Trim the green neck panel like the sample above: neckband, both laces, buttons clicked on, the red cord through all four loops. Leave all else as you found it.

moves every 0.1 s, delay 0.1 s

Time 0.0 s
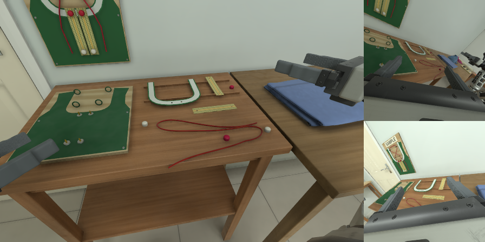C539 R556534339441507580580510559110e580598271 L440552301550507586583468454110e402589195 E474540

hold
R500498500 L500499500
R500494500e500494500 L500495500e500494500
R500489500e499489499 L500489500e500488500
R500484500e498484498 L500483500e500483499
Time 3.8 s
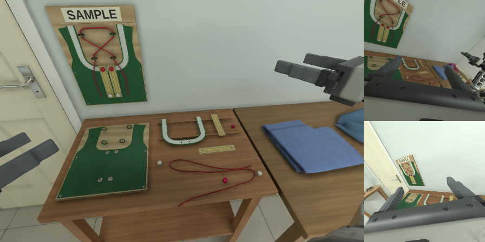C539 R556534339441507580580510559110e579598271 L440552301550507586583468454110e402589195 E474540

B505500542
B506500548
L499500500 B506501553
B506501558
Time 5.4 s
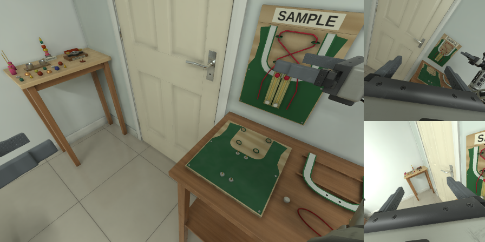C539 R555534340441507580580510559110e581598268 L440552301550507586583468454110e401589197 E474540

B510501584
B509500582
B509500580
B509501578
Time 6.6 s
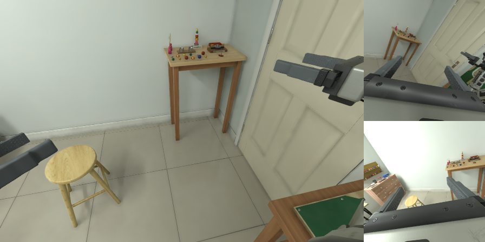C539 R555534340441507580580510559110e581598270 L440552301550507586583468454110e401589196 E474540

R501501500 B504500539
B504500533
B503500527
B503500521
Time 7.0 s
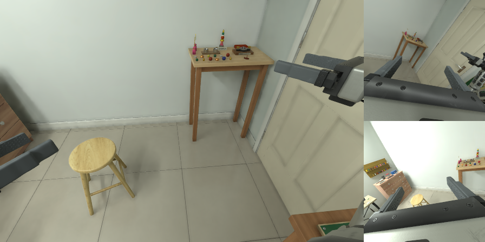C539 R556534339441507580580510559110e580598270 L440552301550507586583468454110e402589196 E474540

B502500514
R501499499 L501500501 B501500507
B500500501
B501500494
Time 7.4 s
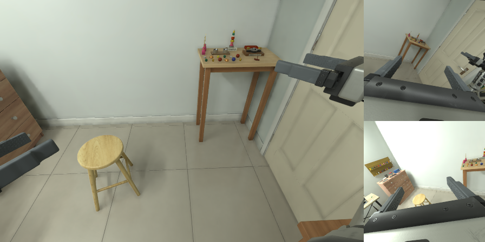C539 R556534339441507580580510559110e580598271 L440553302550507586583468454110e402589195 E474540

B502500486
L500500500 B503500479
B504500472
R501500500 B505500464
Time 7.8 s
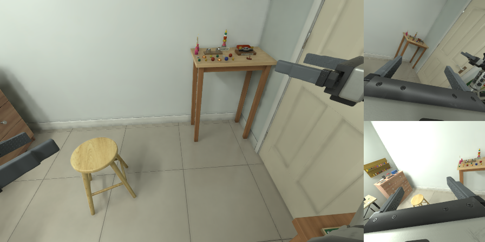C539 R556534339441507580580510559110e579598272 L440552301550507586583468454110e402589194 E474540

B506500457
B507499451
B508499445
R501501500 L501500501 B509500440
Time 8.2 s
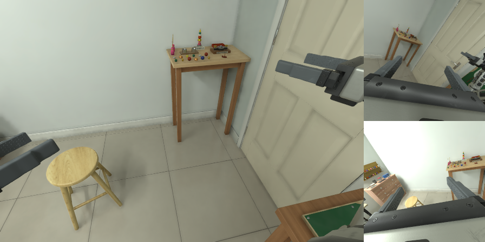C539 R556534339441507580580510559110e579598272 L440552301550507586583468454110e403589193 E474540

B510500435
B510499430
B510499426
B511499423
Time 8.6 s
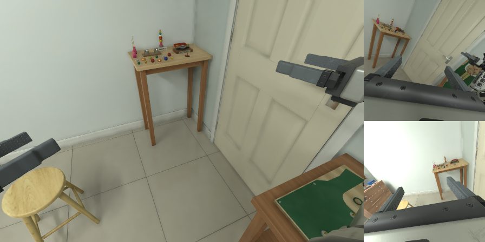C539 R556534339441507580580510559110e579598271 L440552302550507586583468454110e402589196 E474540

B512499420
B512499418
B512499417
B512499417
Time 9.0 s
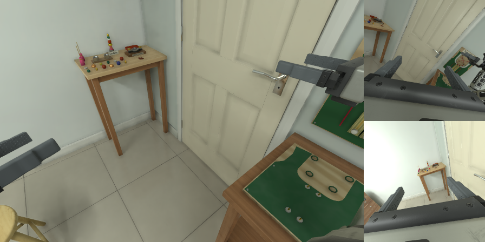C539 R556534339441507580580510559110e578598273 L440553302550507586583468454110e403589192 E474540

B512499417
R500500500 B511499417
B511499418
B511499421
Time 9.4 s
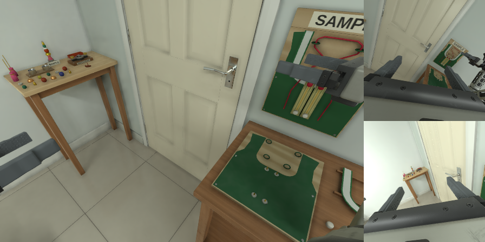C539 R556534339441507580580510559110e579598271 L440552302550507586583468454110e402589196 E474540

L500500500 B511500424
B511500428
B510499432
B509499436
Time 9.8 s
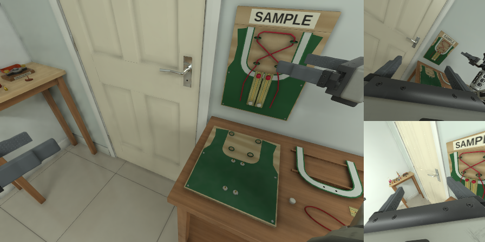C539 R556534339441507580580510559110e578598272 L440552302550507586583468454110e403589193 E474540

B508500441
B508500447
R499499500 L499500499 B507500453
B506500459
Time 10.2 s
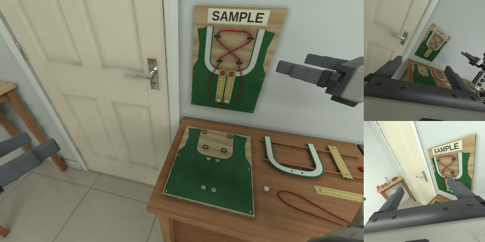C539 R556534339441507580580510559110e579598272 L440552302550507586583468454110e403589194 E474540

B505500466
R499500500 B504500474
B503500482
B501500489
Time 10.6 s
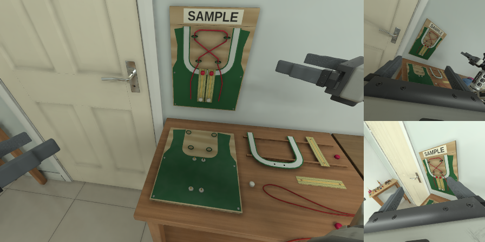C539 R556534339441507580580510559110e580598271 L440552302550507586583468454110e402589195 E474540

R499500500 L499500499
hold
hold
hold
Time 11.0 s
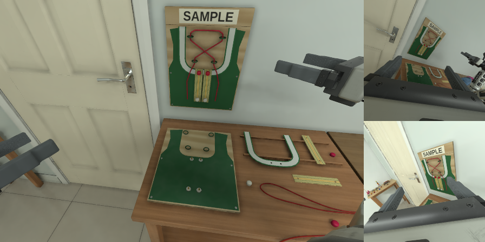C539 R556534339441507580580510559110e579598271 L440552301550507586583468454110e402589195 E474540

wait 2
E490505
E465516
E435531
E414541
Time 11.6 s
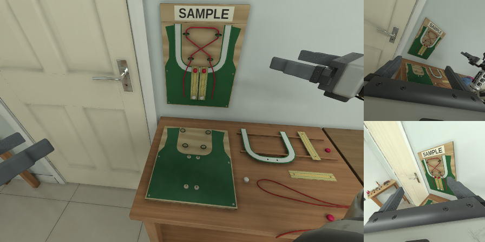C541 R547533344435507575576510565110e576597277 L435552297544507590586468461110e405588188 E469542

E413541
E435531
hold
hold
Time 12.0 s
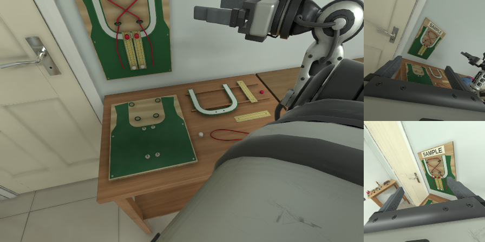C550 R509530355415507552552510585110e557594301 L417549276514507599594468489110e422585163 E451550

hold
hold
hold
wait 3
R498498498500499501500
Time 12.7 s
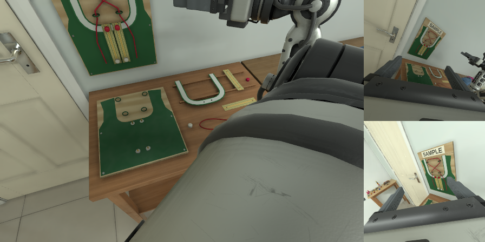C551 R503530356412507547547510587110e553593304 L415548272508507599594468494110e426585159 E448552

R495495496500497503500e500500500
R493492493500494505500e501500499
R491489491500492507500e502500499
R489485488500491510500e501501499
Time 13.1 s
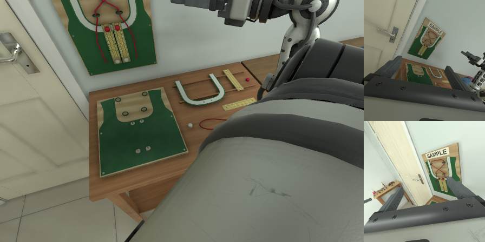C551 R500527353409502541541512590110e554593304 L415548272508507599594468494110e426585159 E448552

R488482485500489512500e501501499
R488478482499487515500e501500499
R490475481497486517500e501500498
R493473481495484519500e502500498
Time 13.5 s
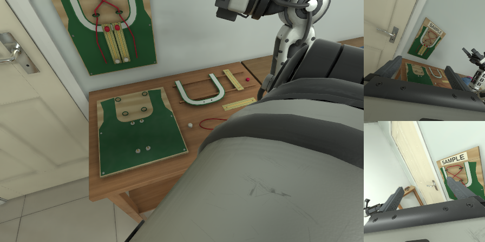C551 R495517345405481523519521596110e554593304 L415548272508507599594468494110e426585159 E448552

R497470481493483521500e502500498
R502468483491483523500e502500498
R507467487488482524500e502500498
R511467494484481525500e503500499
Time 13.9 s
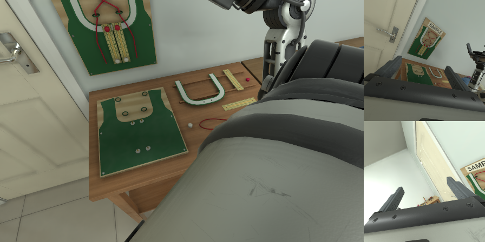C551 R495506339411455505489533594110e555593303 L415548272508507599594468494110e426585159 E448552

R515469502480481526500e501500498
R519474512475482527500e501501497
R520480523471482526500e502501496
R519488534468482524500e502500497
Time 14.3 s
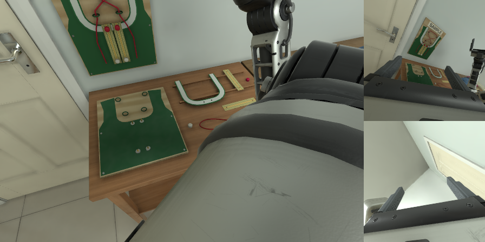C551 R503492343437422505444550566110e557593302 L415548272508507599594467494110e426585159 E448552

R515498544464483523500e502500497
R509511552460483521500e503501497
R500526557457483517500e503500497
R491541558455482514500
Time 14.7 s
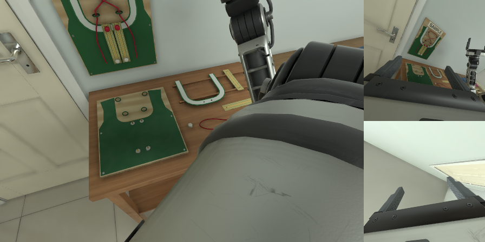C551 R506496365456419540416553516110e558593301 L415548272508507599594468494110e426585159 E448552

R481555554453482511500e503500497
R471569546451482507500e504499497
R461580533451481502500e505499497
R457588518451481499500e504499498
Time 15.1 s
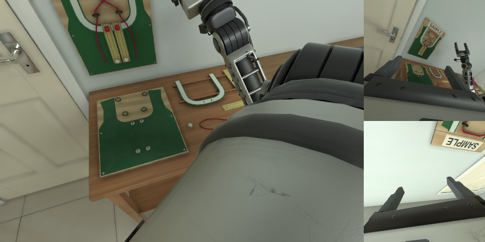C551 R495525384448457573415533459110e559593300 L415548272508507599594468494110e426585159 E448552

R459593504453482493500e505499498
R476593499461488483500e508497498
R504590501472493471500e513494498
R529585503480495464500e518492498
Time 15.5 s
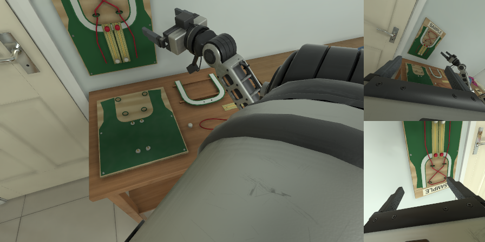C551 R484560386432508573429516432110e561593299 L415548272508507599594468494110e426585159 E448552

R542576498484493464500e519490498
R546567491485490466500e518490498
R546557484485487470500e516490498
R544548479485485474500e515491499
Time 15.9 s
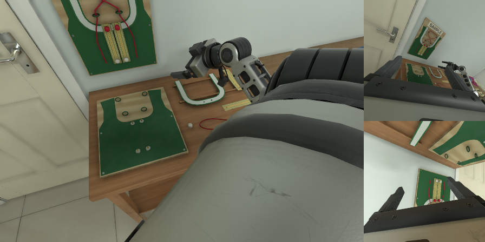C551 R501592383441558557451530418110e569589297 L415548272508507599594468494110e426585159 E448552

R542539475485484478500e514491499
R539530473486484481500e512491499
R536522473487484485500e511491499
R532516475488484489500e510492500
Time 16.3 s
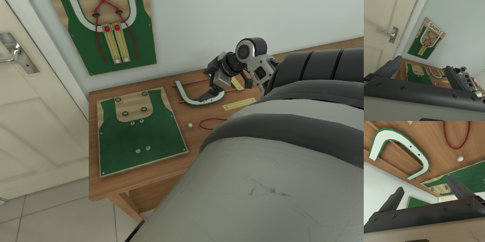C551 R521609371454585525484520403110e576584296 L415548272508507599594468494110e426585159 E448552

R529511476489485491500e509493500
R525507478490487493500e508493500
R520504481492488495500e507494500
R516503485493490497500e505495500
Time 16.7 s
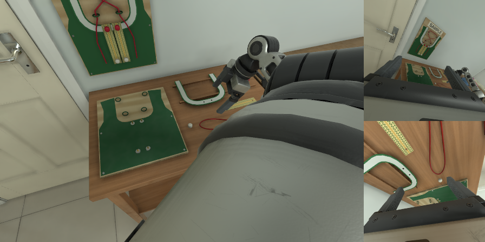C551 R532612361461592503506506400110e580581295 L415548272508507599594468494110e426585159 E448552

R513502488495493498500e504497500
R509500491496495499500e503498500
R505500495498497499500
hold
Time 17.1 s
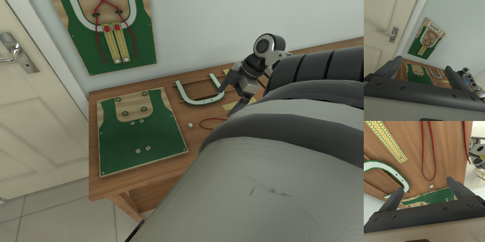C551 R536612358462593495515500401110e581580295 L415548272508507599594468494110e426585159 E448552

hold
hold
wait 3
R496504508500498500460e503493510
R491510518500496499460e503488521
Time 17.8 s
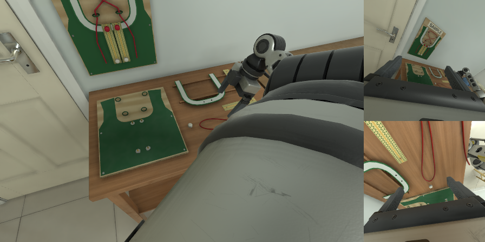C551 R536613358463593495515500401108e581580295 L415548272508507599594468494110e426585159 E448552

R488516526500495499460e496489529
R485519531500494499466
R483520534500494499500
R484520534501494499500
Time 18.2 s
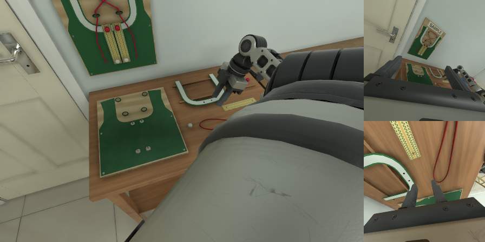C551 R529621371465593490525499403036e577576311 L415548272508507599594468494110e426585159 E448552

R487516528501494499500
R490512521501496499500
R494506512
R498502504
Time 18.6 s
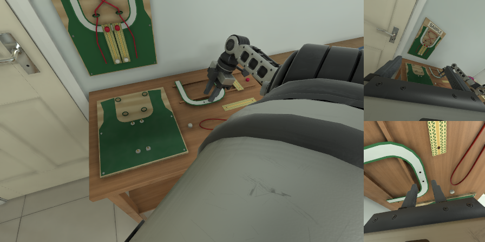C551 R525627381467594489530500405036e571574320 L415549272508507599594468494110e426585159 E448552

hold
R500500499500500500500
hold
hold
R500505500
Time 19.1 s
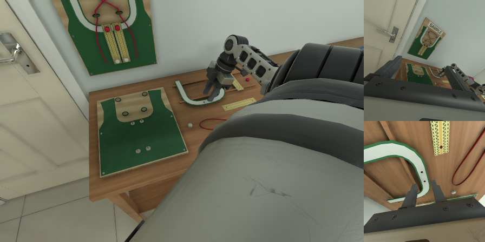C551 R525627381467594489530500405036e571574320 L415548272508507599594468494110e426585159 E448552

R501511499
R501513499500499500500
R500512500
R500511500
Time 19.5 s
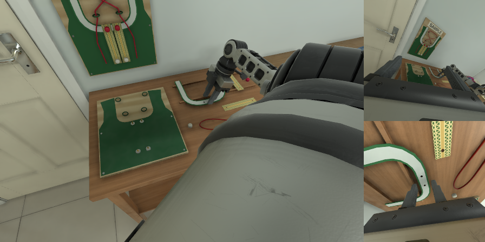C551 R525632381467594489531500405036e570575320 L415548272508507599594468494110e426585159 E448552

R500509500
hold
R501507500499501499495
hold
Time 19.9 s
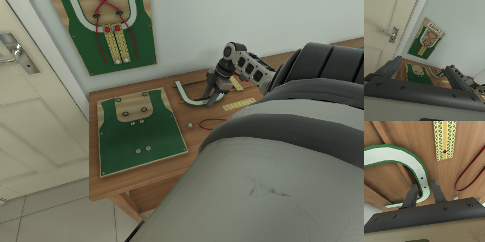C551 R525632381467594490531501405034e569576320 L415549272508506599594468494110e426585160 E448552

R501507498499500499495
R501507498499500499500
R500501500499500500495
hold
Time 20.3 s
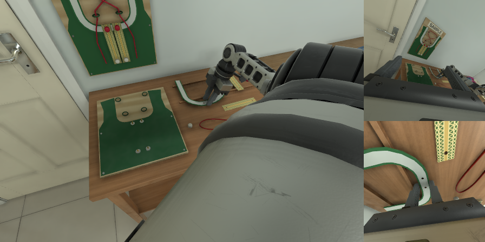C551 R525634381467594489531500405021e569576320 L415548272508507599594468494110e426585159 E448552

R500501499500500499495
hold
R500501499500500500495
hold
